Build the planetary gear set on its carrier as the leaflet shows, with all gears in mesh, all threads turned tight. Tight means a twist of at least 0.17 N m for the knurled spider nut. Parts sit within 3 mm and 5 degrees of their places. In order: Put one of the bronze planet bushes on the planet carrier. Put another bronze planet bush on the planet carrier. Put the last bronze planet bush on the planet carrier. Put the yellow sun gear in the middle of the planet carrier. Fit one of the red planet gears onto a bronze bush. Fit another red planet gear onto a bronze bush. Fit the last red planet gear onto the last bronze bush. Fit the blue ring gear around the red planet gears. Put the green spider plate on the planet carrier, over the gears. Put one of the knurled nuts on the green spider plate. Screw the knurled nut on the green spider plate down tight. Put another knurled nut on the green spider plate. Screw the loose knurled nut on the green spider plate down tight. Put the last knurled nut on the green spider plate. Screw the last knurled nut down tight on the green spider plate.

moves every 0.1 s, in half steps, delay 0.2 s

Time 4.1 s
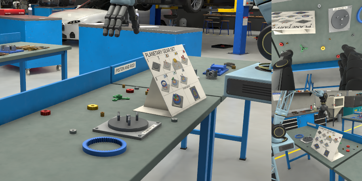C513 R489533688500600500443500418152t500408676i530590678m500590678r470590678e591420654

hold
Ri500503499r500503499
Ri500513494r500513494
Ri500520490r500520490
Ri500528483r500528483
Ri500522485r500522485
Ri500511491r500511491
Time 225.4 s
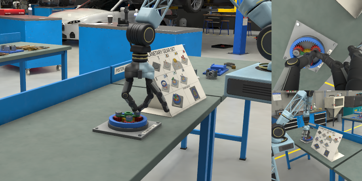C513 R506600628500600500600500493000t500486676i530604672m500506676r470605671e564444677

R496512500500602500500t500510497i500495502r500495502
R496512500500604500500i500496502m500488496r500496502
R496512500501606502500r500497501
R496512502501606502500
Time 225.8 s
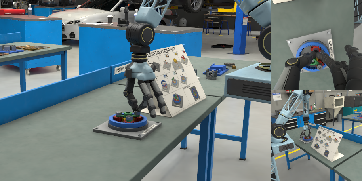C513 R505600627500600500569500427000t500486676i530597675m500505677r470597675e564439665

R496514502498606501500
R497514504498608501500
R497514504500610500500
R497514504500612500500
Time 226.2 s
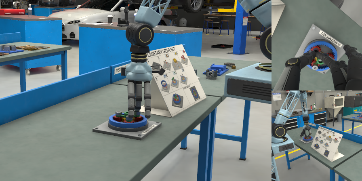C513 R505600627500600500498500400000t500486676i530595676m500505677r470594676e564435654

R500514504500614500500
R500514504500614500500
R500514504500614500500
R502512504500616500500
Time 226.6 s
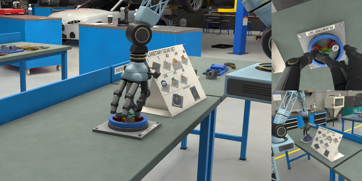C513 R504600628500600500425500434000t500486676i530595676m500505677r470594676e564433643

R503512505501616502500
R504514503501614502500
R504514503500614500500
R504514503500616500500
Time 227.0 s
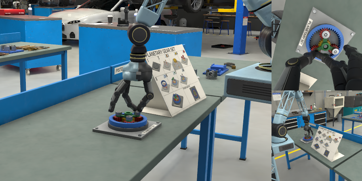C513 R504600628500600500401500512000t500486676i530595676m500505677r470594676e564432632

R504514503500616500500
R504514500500614500500
R504514500500614500500
R504514498500614500500
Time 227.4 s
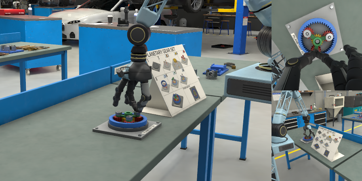C513 R504600629500600500443500582000t500486676i530595676m500505677r470594676e564432622

R504514498500616500500
R503514496500614500500
R501512497502612499500
R501512497500590500500
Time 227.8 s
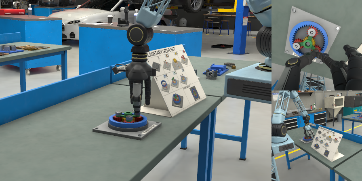C513 R505600629499600500523501597000t500486676i530595676m500505677r470594676e564433611

R499512498500546500500
R500512500500514500500
hold
hold
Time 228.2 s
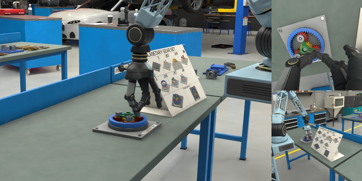C513 R505600629500600500567500574000t500486676i530595676m500505677r470594676e564435602

R499498498t500508497i500502499m500491497r500502499
R496486497500496500500t500499498i500513493m500503499r500512494
R497486499500460500500t500487499i500524485m500517500r500522487
R498490501500420500500t500483500i500522486m500523501r500521487
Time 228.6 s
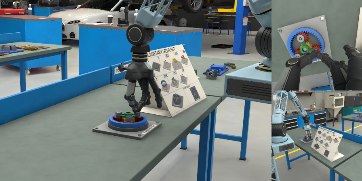C513 R505600628500600500567500574000t500487676i530596676m500505678r470595675e564434602

R499498503500400500500i500516489r500515490
R498500501500396500500t500491500i500509493r500509493
R500500500500396500500i500505496r500507495
R498498501500396500500r500505496
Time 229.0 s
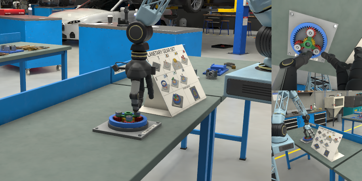C513 R505599628500600500514500599031t500472676i530621660m500527678r470619662e566432609

R498500501500398500500
R500500500500398500500
R501500502500398500500r500502498
R500502500500404500500
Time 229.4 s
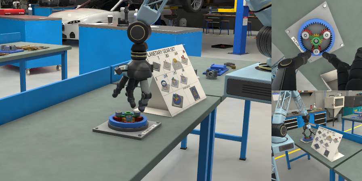C513 R505598628500600500440500580036t500469676i530625657m500529678r470623659e566431619

R499516498500440500500
R499528498
R499530498
R500522500
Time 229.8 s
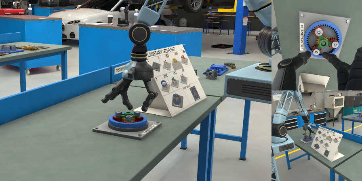C513 R505600628500600500406500535036t500469676i530625657m500529678r470622659e565431626

hold
hold
hold
R501502502t500503500m500496500r500502498
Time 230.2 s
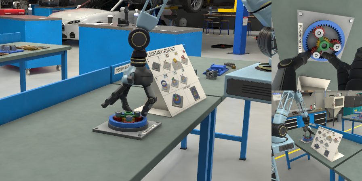C513 R504604628500600500407500536036t500469676i530625657m500529678r470622659e561434627

R501504502t500505500m500494500
hold
R500500500t500505500m500494499r500503497
Rt500505500m500494499
Rm500495500
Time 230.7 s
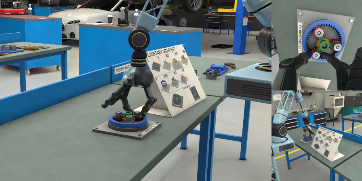C513 R504605628500600500407500536028t500473676i530625657m500524678r470621660e561434627

R500500500500502500500t500499500m500496500
Rt500505499m500493498r500503497
Rt500516494i500497503m500477490r500500499
R500500500500502500500t500527488i500493506m500463480r500497503
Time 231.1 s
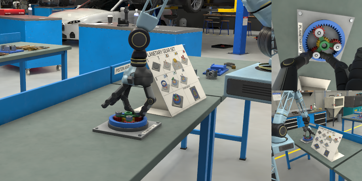C513 R504605628500600500407500537021t500475676i530625657m500519678r470621660e561434627

R500498500t500530486i500491508m500459476r500494505
Rt500530486i500492506m500459476r500494505
Ri500492506r500493505
R500498500500504500500i500493505r500494504
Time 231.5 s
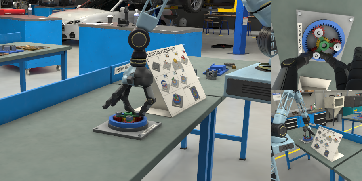C513 R504605628500600500407500538016t500477675i530619662m500517677r470617664e561434626

R500498500500522500500r500496503
R500498500499538498500r500495503
R500498500499550498500
R500498500498554501500i500502499r500498501
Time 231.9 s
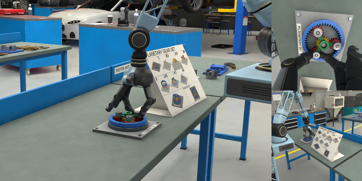C513 R504605628500600500410500544016t500478675i530607671m500517677r470609669e561434625

R500498500500556500500r500497501
R501498502500554500500
R500498500500534500500r500496502
Rr500494503
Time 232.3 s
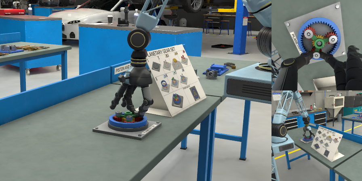C513 R505605628500600500433500574016t500478675i530607671m500517677r470605672e561434621

hold
hold
Rr500497501
hold
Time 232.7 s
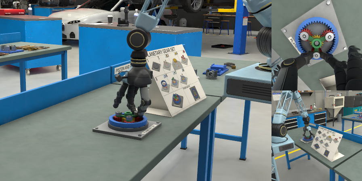C513 R504605628500600500444500583016t500478675i530608670m500518677r470598675e561434619

R501496502r500497501
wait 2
R501496502500526500500
R501496502500544500500
R501496502500534500500
hold
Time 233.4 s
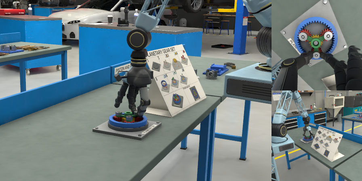C513 R505605628500600500454500589016t500478675i530608670m500517677r470594676e561434618

hold
Rt500522490m500467483
R500494500t500508498m500488496
Rt500499500m500500501
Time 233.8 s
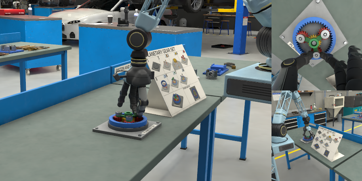C513 R505605628500600500462500592017t500478675i530608670m500518677r470594676e561434617

Rm500501500
Rt500500499
R500494500t500500499m500500499
R503472501t500498499m500502499
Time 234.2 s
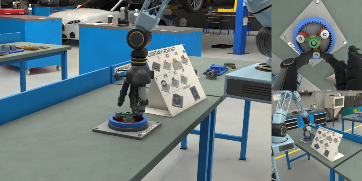C513 R505604629500600500462500593021t500475676i530608670m500520679r470594676e561434616

R507446501t500494499i500505496m500508499r500510495
R516424501t500490500i500509494m500512500r500519489
R525412501t500491501i500513490m500511501r500520488
R534410500t500495501i500511491r500519487
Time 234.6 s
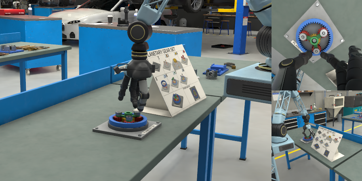C513 R506596629500600500463500593029t500472675i530610669m500524677r470599674e566431616

R543414500i500508493m500503500r500513491
R543428500r500508494
R538446499i500503497r500504497
R522472500
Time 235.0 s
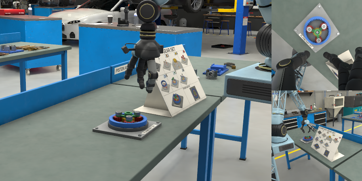C513 R513577629499600500463500593044t500465676i530622659m500532678r470622659e585420617

R507490501
Rr500501499
hold
hold
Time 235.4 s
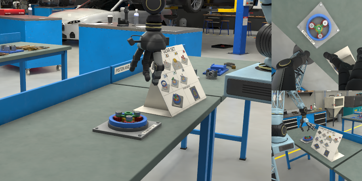C513 R517572628500600500463500593044t500465676i530624657m500533678r470624658e595416619

hold
hold
hold
hold
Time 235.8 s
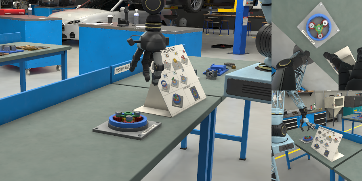C513 R517572628500600500463500593044t500465676i530624657m500533678r470625657e594416619

hold
hold
hold
hold
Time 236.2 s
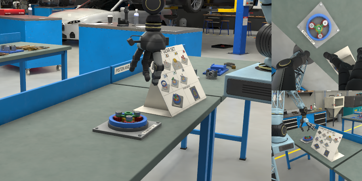C513 R517572628500600500463500593044t500465676i530624657m500533678r470625657e594416619

hold
R500500500
done
